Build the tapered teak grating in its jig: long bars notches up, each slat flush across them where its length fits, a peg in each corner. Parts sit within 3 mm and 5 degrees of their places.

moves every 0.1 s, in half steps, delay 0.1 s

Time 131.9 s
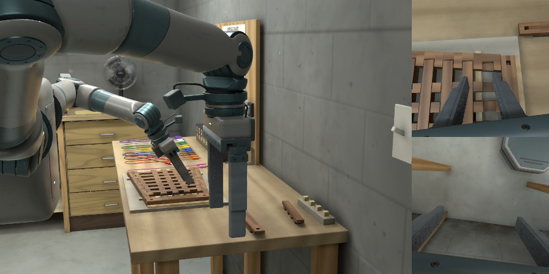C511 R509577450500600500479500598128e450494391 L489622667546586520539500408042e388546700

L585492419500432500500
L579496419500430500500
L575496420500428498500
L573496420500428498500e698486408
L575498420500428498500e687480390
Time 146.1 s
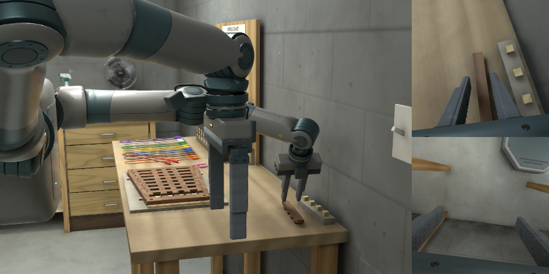C511 R510577449500600500479500598128e450495390 L566628635495586550600500510035e489551625

hold
hold
L496510501
L497520503
L496528501
L496526501
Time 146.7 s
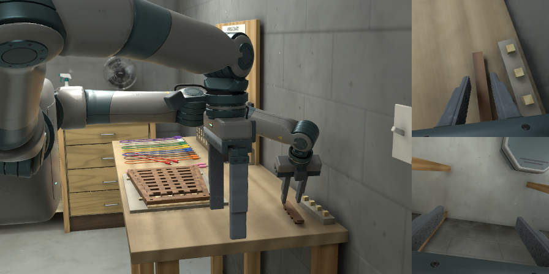C511 R510577449500600500479500598128e450495390 L566631635495586550600500510035e489553625

L496524501
L496520501
L496512501
L496506501500500500465
hold
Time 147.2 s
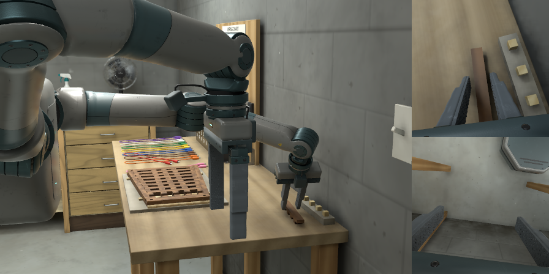C511 R510577449500600500479500598128e450495390 L566635635495586550600500510023e489556624

hold
hold
L496494501
L496476501
L493452504
L472428511500504500500
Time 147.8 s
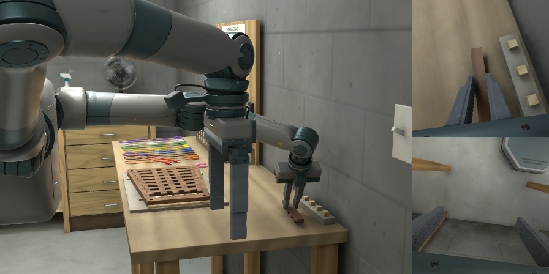C511 R510577449500600500479500598128e450495390 L566632635495586550600500510021e489554625

L446418522500508500500
L424432533500520500500
L411456539498530500500
L403476543499538502500
L394488545499546502500
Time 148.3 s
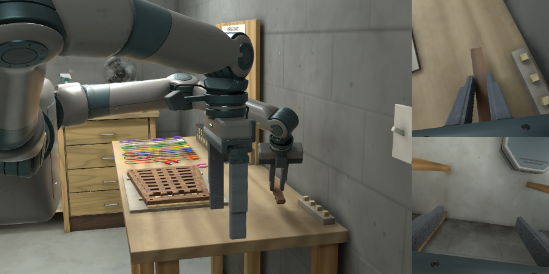C511 R509577450500600500479500598128e450495390 L552620641504586551600499493021e477541650

L384494545499552502500e397470631
L370498551499560502500e375474636
L363500553499564502500e358484634
L357500554499568502500e339492631
L356502552499568502500e326502620
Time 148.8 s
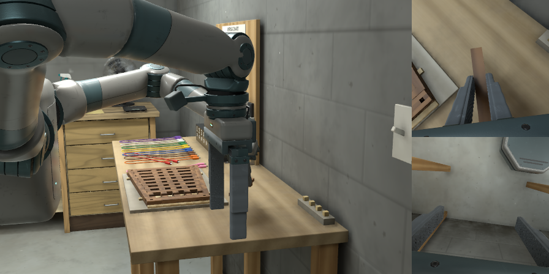C511 R510577449500600500479500598128e450495390 L525619651525586544587500451021e450536678

L356500552500568500500e308510607
L356502550500566500500e289522596
L355504548500564500500e278534576
L357506548500560502500
L376516539500558502500
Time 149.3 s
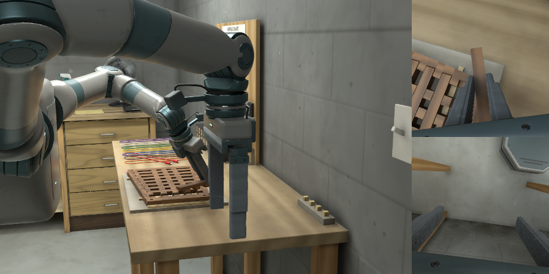C511 R509577450500600500479500598128e450495390 L494620662543586527554500416021e404541698

L401526531500558500500
L434530518500550500500
L465528509500540500500
L486518501500524500500
hold
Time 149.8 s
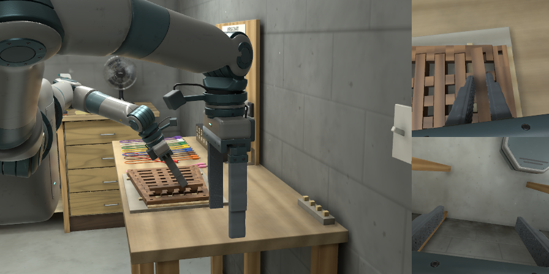C511 R509576450500600500479500598128e450495390 L481625666549586512523500403021e375550699

hold
hold
hold
hold
L500498498
L499498496
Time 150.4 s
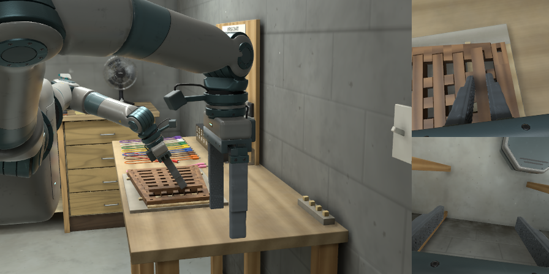C511 R510577450500600500479500598128e450495390 L480626666549586511522500402021e374550699

L499498496
hold
hold
hold
L500502498
L500506498
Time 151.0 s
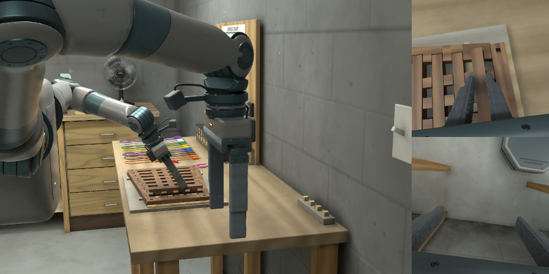C511 R510577450500600500479500598128e450495390 L481626666549586511522500402021e375550699

L500510500500502502500
L500510500
L500510500
L498510499
L498510499
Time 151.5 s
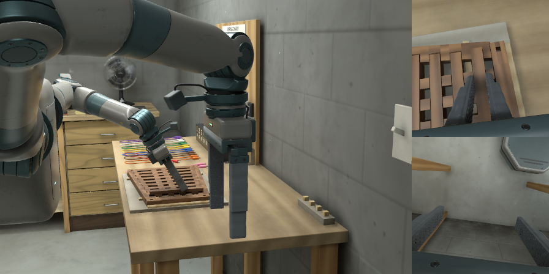C511 R510577450500600500479500598128e450495390 L481628666549587511521500402021e376550699

L498510499
L498510499
L498510499
L498512499
L500512500
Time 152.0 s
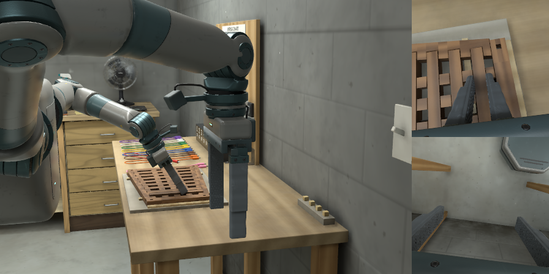C511 R510577450500600500479500598128e450495390 L481631666549587511521500402021e377550699

hold
hold
L498502499
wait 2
L498500499500500500510
L498498499500500500506
hold
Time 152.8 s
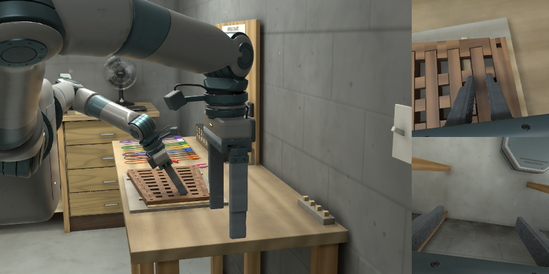C511 R510577450500600500479500598128e450495390 L481632666549587511521500402031e377550699

L498496500
L498494500
L498492500
L501474498
L511456493
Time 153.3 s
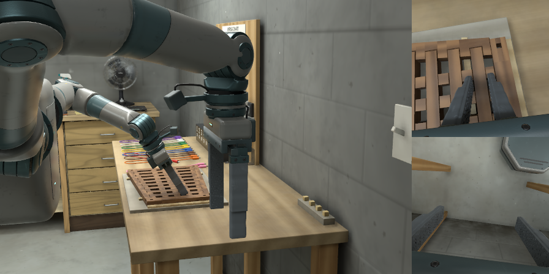C511 R510577450500600500479500598128e450495390 L481631666549587511521500402027e377550699

L542446477
L579450460e609460500
L612462443e653448495
L631478437e675448483
L635490431e676458471
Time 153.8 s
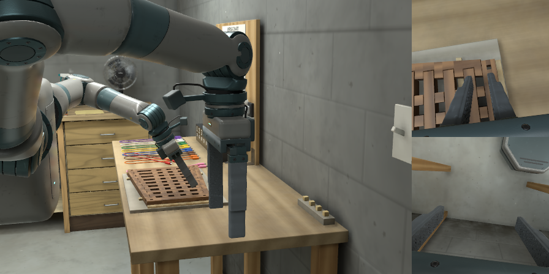C511 R509577450500600500479500598128e450495391 L495622659549587511521500402027e399542699

L637494429e671466459
L637496429e663474449
L637496429e658482438
L637498431e649490430
L639496430e640494424
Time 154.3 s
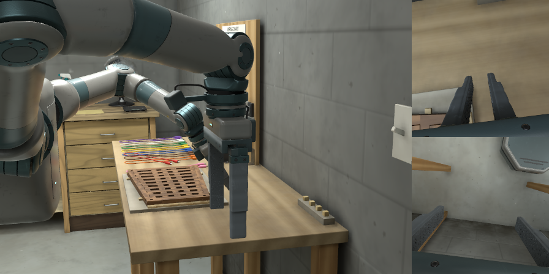C511 R510577450500600500479500598128e450494390 L525622645548587511521501402027e434536688

L639498430e630494418
L637496431e624500411
L638496433e618506405
L638496433e609510401
L638498433e605520393
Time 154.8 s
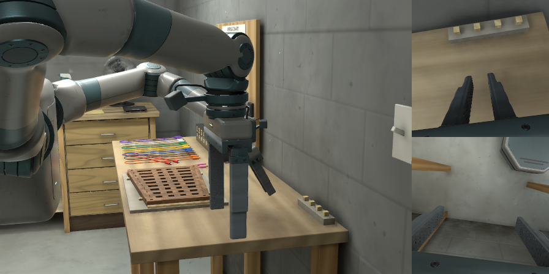C511 R510577450500600500479500598128e450495390 L556622630548587511521501402027e461536669

L636498433e600524387
L627504438e591532385
L615508447e576536390
L585518462e554536412
L554520478
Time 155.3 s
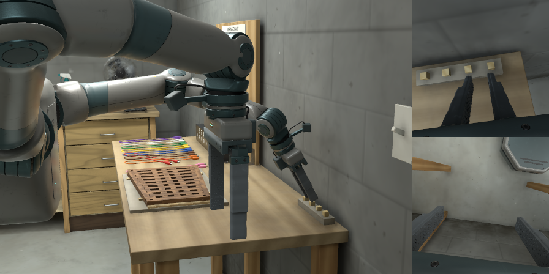C511 R510577449500600500479500598128e450495390 L584623616548587511521501402027e480542646

L527516491
hold
hold
L497498503500500498500
hold
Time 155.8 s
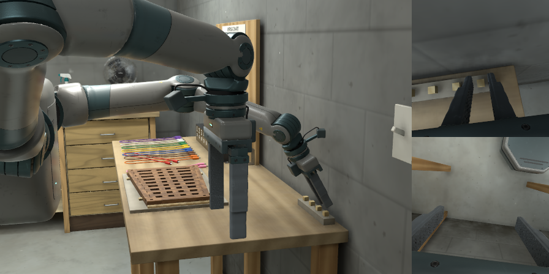C511 R510577450500600500479500598128e450495390 L589625614549587511521501402027e482544642

hold
L497510503
L497520505
L497528505
L499526502
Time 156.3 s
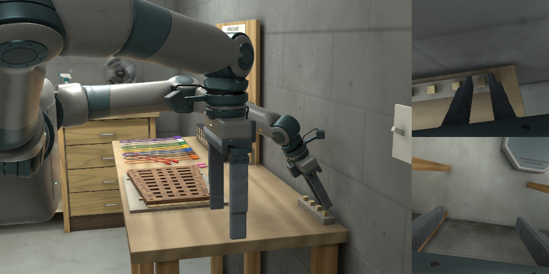C511 R510577449500600500479500598128e450495390 L589628614549587511521500402027e482546642

L498522500
L496520501
hold
L497506503500498500473
hold
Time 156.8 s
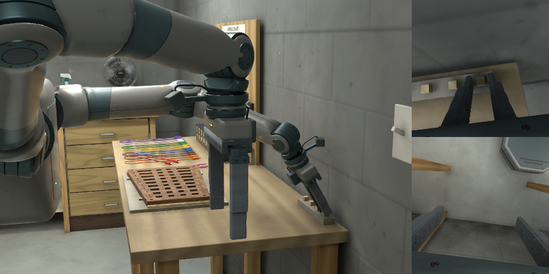C511 R510577449500600500479500598128e450495390 L589632614549587511521500402027e482548642

hold
hold
L498496500
L498484500
L498468500
L496454501
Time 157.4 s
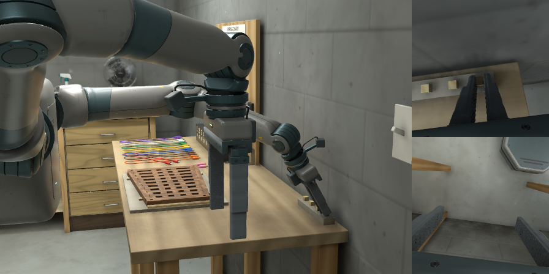C511 R510577449500600500479500598128e450495390 L589632614549587511521500402014e482547642

L493448504
L474438513
L449432525
L412442543
L383460560e425454603
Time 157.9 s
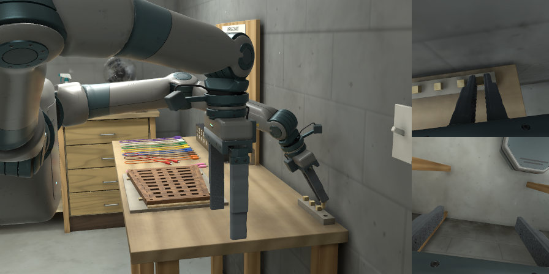C511 R510577449500600500479500598128e450495390 L585619616549586511522500402014e476539650

L363480569
L355492573
L353500572
L353500572e390492597
L353502572e381496593
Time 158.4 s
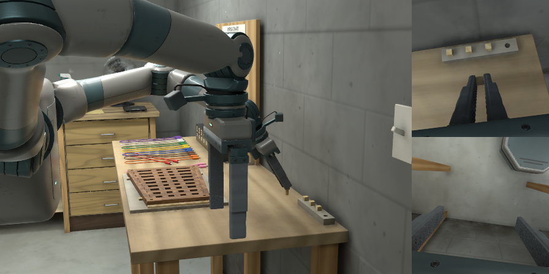C511 R510577450500600500479500598128e450495390 L556616631550586511521500402014e454533675

L353502572e375498587
L353502572
L353502574
L353504572
L357506571e348524559
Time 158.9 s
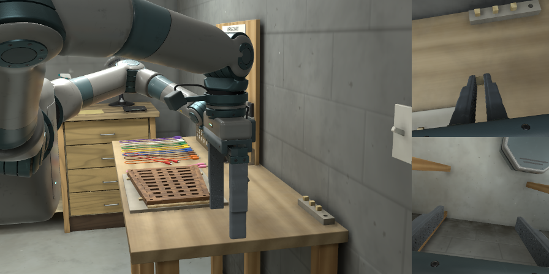C511 R510577450500600500479500598128e450495390 L525616646549586511521500402014e425535692

L366516566e353530547
L381526559e370534532
L414536542e410534518
L447538526e451522508
L476526510e484510502
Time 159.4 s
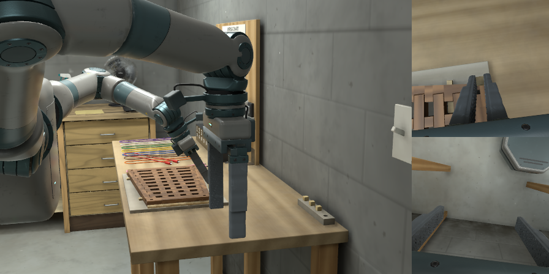C511 R509576450500600500479500598128e450495390 L500621658549586511521500402014e399542699

Le496504501
hold
hold
hold
L498502499
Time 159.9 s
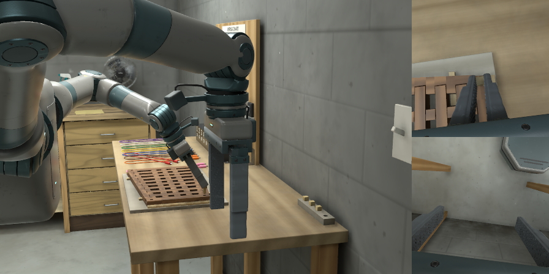C511 R510577450500600500479500598128e450495390 L498623659549587511521500402014e398543699

L498506499
L500510498
L500510498
L498510499
L498510499
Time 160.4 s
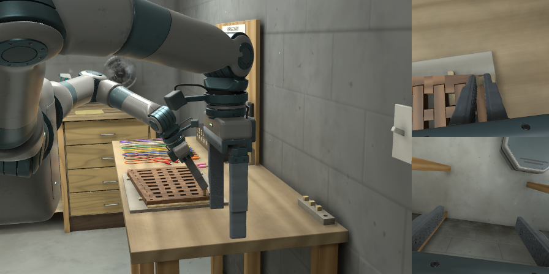C511 R510577450500600500479500598128e450495390 L498625658549587511522500402014e399543699

L498510500
L498512500
L498512500
L498512499
L500510498
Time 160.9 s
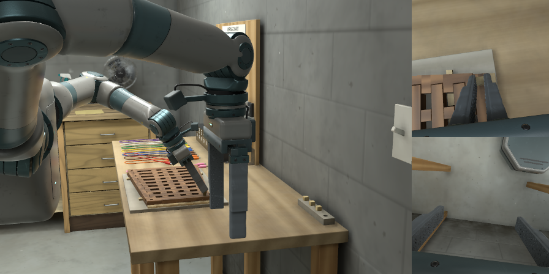C511 R510577450500600500479500598128e450495390 L498628659549587511522500402014e400544699

L498510499
L498508499
hold
hold
L498500500500500500510
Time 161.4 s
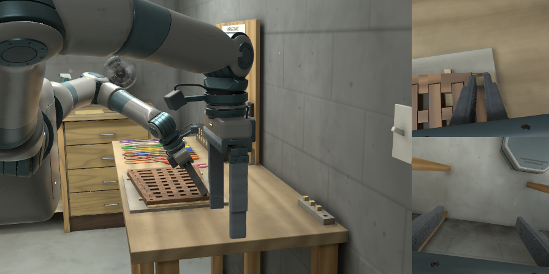C511 R510577450500600500479500598128e450495390 L498629658549586511522500402014e400545699

L498498500500500500506
hold
hold
L498494499
L500492498
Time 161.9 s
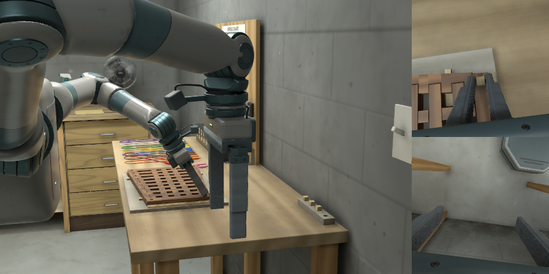C511 R510577450500600500479500598128e450495390 L498630659549586511522500402020e400545699

L506476499
L518460498500500500507
L556456492e555474488
L596462488e598464478
L632474486e631464465
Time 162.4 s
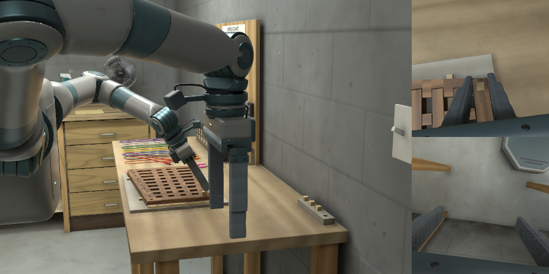C511 R509576450500600500479500598128e450495390 L504624658549586511522500402027e407541698

L650484483e640470457
L656494482e640480449
L657496484e636488441
L657496484e632496434
L657496484e628502427
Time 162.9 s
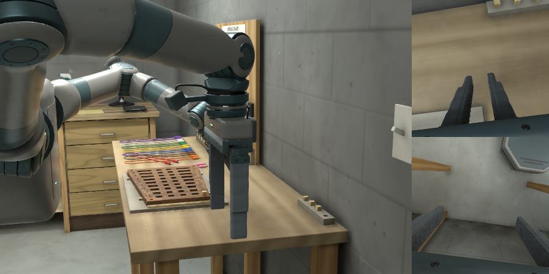C511 R510577450500600500479500598128e450495390 L536622655548587511522500402027e436536687

L656498482e630506416
L654500482
L647504484
L630510486
L597518492
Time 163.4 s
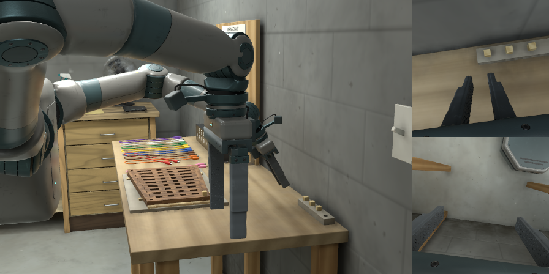C511 R510577450500600500479500598128e450495390 L570622651548587511521500402027e462539669

L565520496
L531516501
L511508501
hold
hold
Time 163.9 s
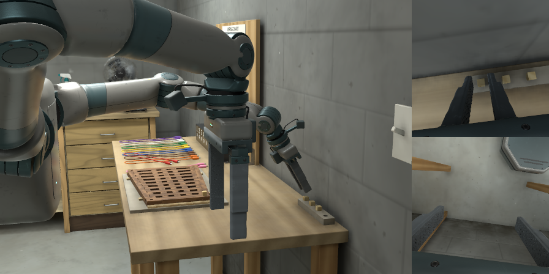C511 R510577450500600500479500598128e450495390 L581625650549587511522500402027e468544662

hold
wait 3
L497500503
hold
hold
L496498501
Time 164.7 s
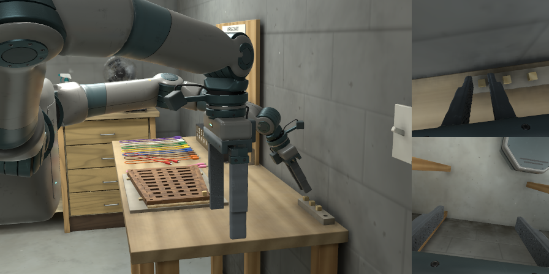C511 R510577450500600500479500598128e450495390 L581626651549587511522500402027e468544662

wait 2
L498508499
L498520499
L498526499
L498526500
L498522500
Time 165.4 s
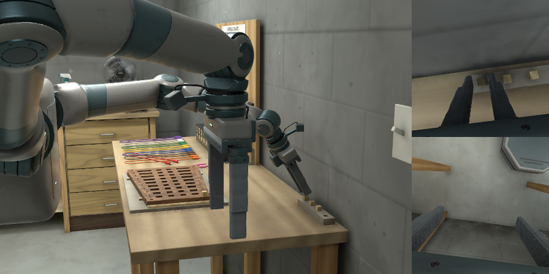C511 R510577450500600500479500598128e450495390 L581629650549587511522500402027e468546662

L498520500
hold
L496506501500500500473
hold
hold
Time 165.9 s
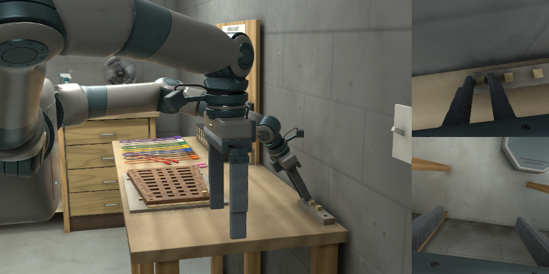C511 R510577450500600500479500598128e450495390 L581632650549587511522500402014e469548662

hold
L498496500
L498484500
L498470500
L498456500
L494448500
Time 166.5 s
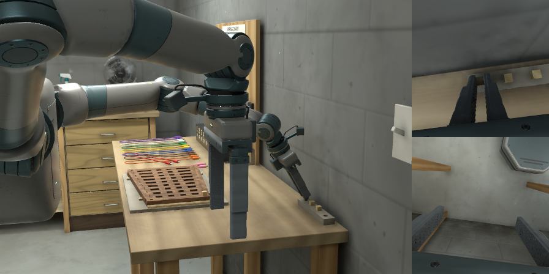C511 R510577450500600500479500598128e450495390 L581629651549587511522500402014e468546662

L475436500e482458517
L449432500500502500500e462448536
L407442500500518500500e427454570
L372460501500534500500e392470595
L350480500498548500500e371488604
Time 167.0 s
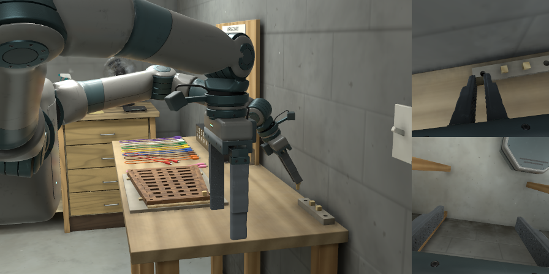C511 R510577449500600500479500598128e450495390 L569617650550586508514501401014e457536673

L341490500498554500500e364498598
L338498497499556502500e365506585
L338500495499558502500e360514576
L338500495499560502500e358520566
L336500495499560502500e357522556
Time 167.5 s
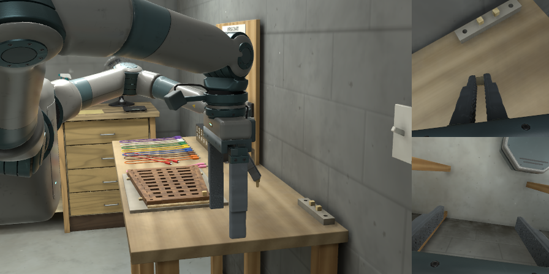C511 R510577450500600500479500598128e450495390 L535616650549586487473501404014e426537692

L336500495499560502500e363524544
L336500495499560502500e361530537
L336500495499560502500e363530528
L335500498498560500500
L333500498498560500500
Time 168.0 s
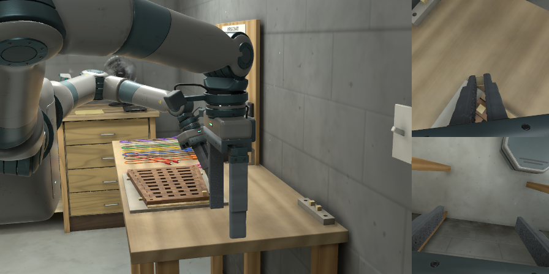C511 R510576450500600500479500598128e450494390 L500616649539587468435501424014e395543699

L333500498500558500500
L333502498500556502500
L337508499500554502500
L354520499499554502500e405530484
L376532498499554502500e435524487
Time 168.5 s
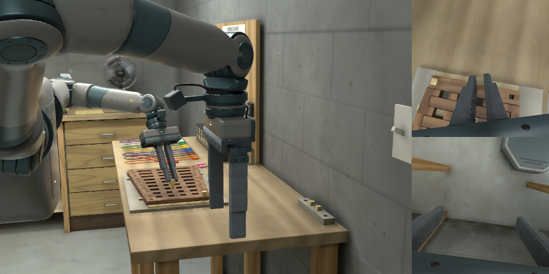C511 R509577450500600500479500598128e450494390 L466617649523587456410501455014e368550698

L417536498499546502500e474516494
L452532499500536502500
L480520501500522502500
hold
hold
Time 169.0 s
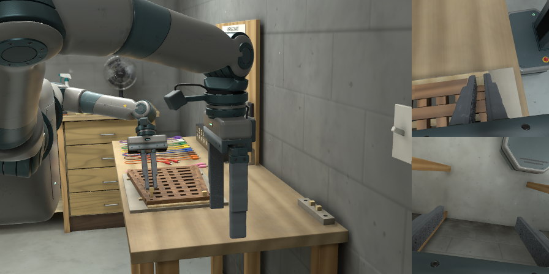C511 R510577450500600500479500598128e450495391 L455623649511587451402500479014e365552698

hold
hold
hold
L500500498
hold
L500504498
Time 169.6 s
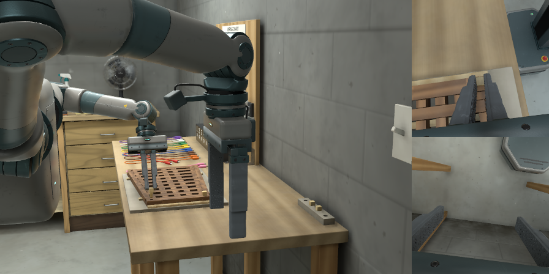C511 R510577450500600500479500598128e450495390 L455623649511587451402500479014e365552698

L498506499
L498510500500500498500
L498510500
L498512500
L500512498
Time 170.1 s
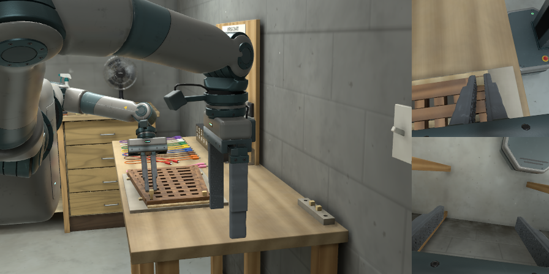C511 R510577450500600500479500598128e450495390 L455625649511586451402500479014e365552698

L500512498
L500512498
L498512499
L498512499
L498510500
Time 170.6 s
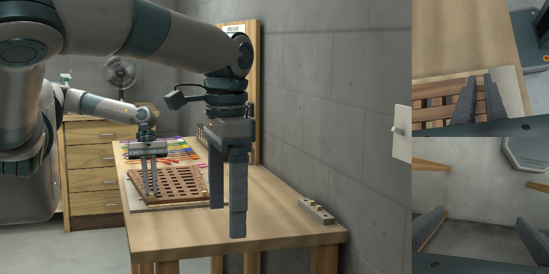C511 R510577450500600500479500598128e450495390 L455628649511586451402501479014e366552698

L498510500
hold
L498504499
hold
L498498500
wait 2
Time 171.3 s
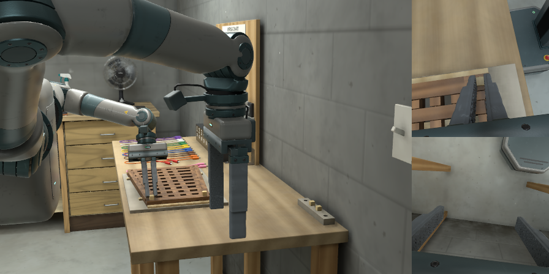C511 R510577450500600500479500598128e450495391 L455629649511586451402501479014e366552698

L498498499
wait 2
L500496498500500500510
L500496498500500500506
L500494498
hold
